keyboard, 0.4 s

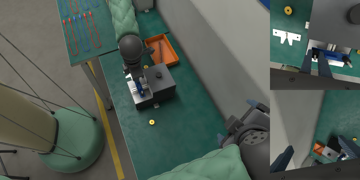R 223 507 160, 18 80 57, -58 56 -60, 110. L -64 723 440, 0 100 0, 32 0 -95, 15. Base. Camera 836, -8 88 46, 100 10 0

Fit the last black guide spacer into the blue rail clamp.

L> f1 z12
